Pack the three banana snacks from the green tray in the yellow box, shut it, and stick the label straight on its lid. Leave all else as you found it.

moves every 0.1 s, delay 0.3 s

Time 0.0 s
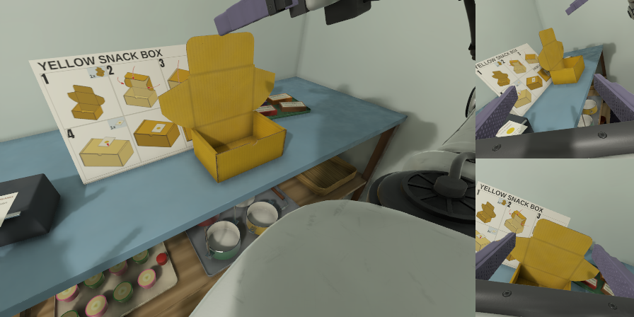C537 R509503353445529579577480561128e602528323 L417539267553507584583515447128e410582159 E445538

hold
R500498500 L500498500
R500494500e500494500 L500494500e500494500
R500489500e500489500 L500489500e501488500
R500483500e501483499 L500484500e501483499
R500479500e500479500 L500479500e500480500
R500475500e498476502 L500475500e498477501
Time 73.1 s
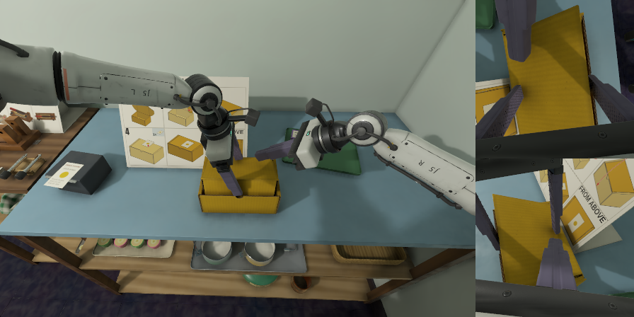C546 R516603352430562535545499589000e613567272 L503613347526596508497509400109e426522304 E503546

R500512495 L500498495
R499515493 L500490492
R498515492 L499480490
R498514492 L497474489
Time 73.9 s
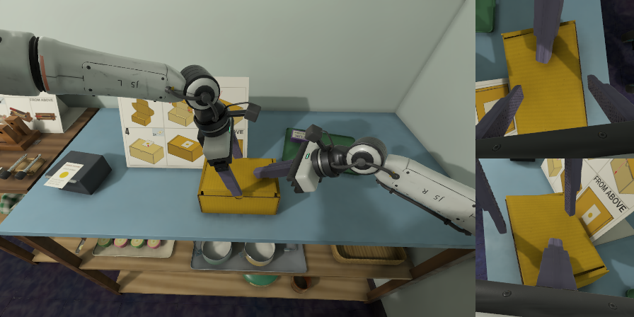C546 R515612345430561536545500589000e615571267 L502605341526596508497509400108e421514301 E503546

R500501499 L489476496e488488491
R502493500 L495488498499500500500
R504483499 L499496500
R508473498
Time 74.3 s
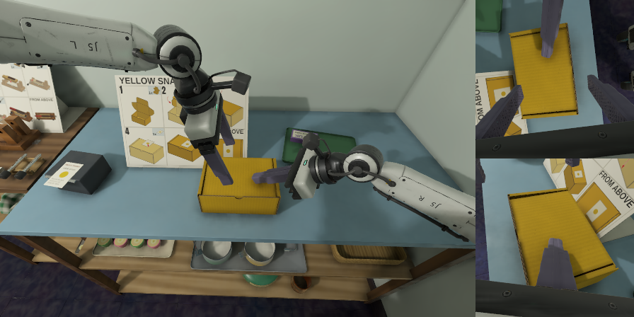C546 R514614344429561535545500590000e615571267 L496589338526596509498509400108e414507297 E503546

R512470495 L500500500
R512474494
R509481496
R504491498
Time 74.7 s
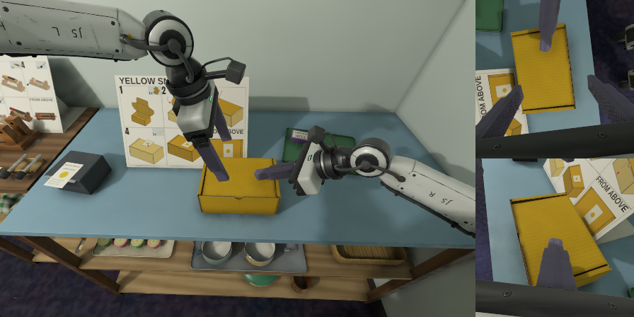C546 R517606343430562535545500589000e618567266 L495587338526596508498509400108e414507296 E503546

hold
hold
R500500500
hold
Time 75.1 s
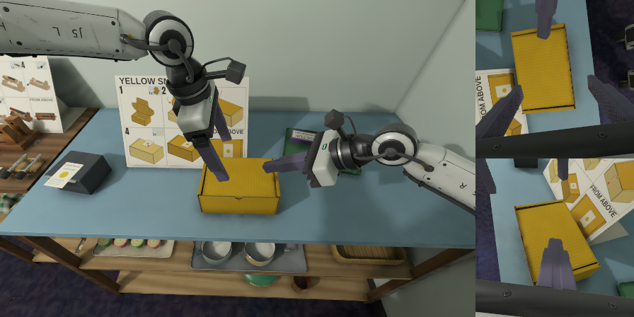C546 R520599341430562535545500590000e620565265 L495587338526596508498509400108e414507296 E503546

hold
hold
R501500500
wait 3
L488503500502501498460
L474506501505501495460
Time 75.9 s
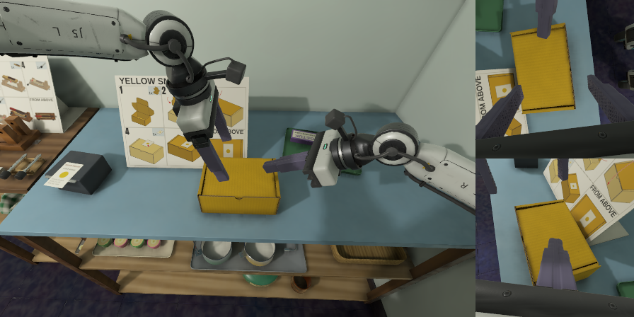C546 R520599341430562535545500590000e620565265 L495587338526596508498509400108e414507296 E503546

L459509501508502493460
L450510500510502492500
L446510499511502492460
L445510499511502493460
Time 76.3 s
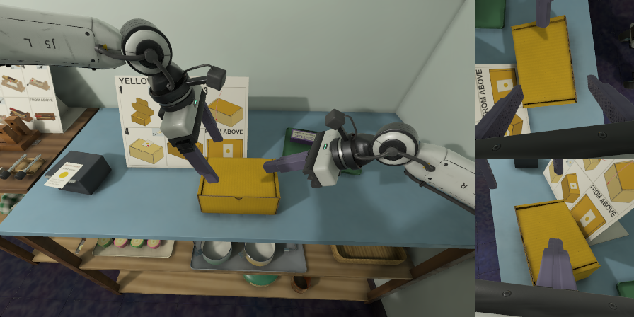C546 R520599341430562535545500590000e620565264 L485590338532594514497516401107e401510290 E503546

L445510499511502494468e455524449
L445510499511501495500
R500500500 L444510499511500497500
L443511498511500498500
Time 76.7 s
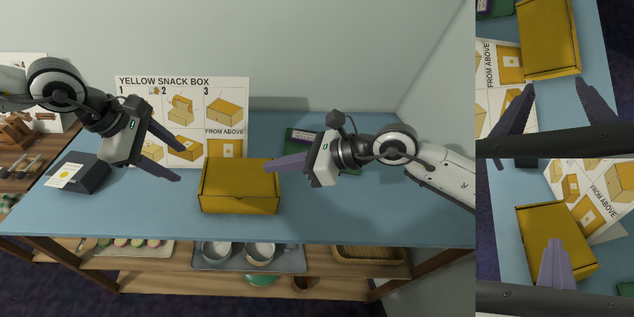C546 R520599341430562535545500590000e620565264 L461594338543586529496533406068e377520270 E503546

L443510497511500500500
L443511497511499502500
L442511498511498503500
L441512498510497505500
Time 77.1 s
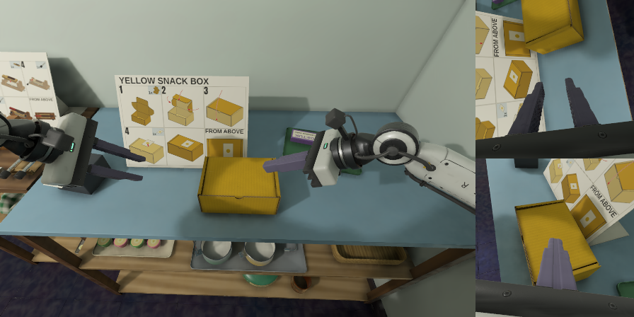C546 R520599341430562535545500590000e620565265 L436598337546578543498549413036e366533245 E503546

L441512497509496507500
L442512497509495508500e502513465
L441512497509495509500e504515470
L440512497509495511500
